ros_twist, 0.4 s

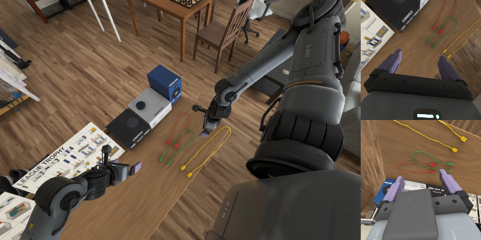R 236 -386 282, 18 0 -98, -27 96 -5, 94. L 443 -33 337, 11 -42 -90, -92 -39 7, 94. Base. Camera 191 -54 981, 22 -39 -90, -87 -49 0

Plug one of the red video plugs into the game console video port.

right_twist: {linear: {x: 0.000, y: 0.000, z: 0.000}, angular: {x: 0.00, y: 0.00, z: 0.00}}
right_gripper: {position: 0.094}
left_twist: {linear: {x: 0.000, y: 0.000, z: 0.000}, angular: {x: 0.00, y: 0.00, z: 0.00}}
left_gripper: {position: 0.094}
cmd_vel: {linear: {x: 0.116, y: -0.071}, angular: {z: 0.550}}
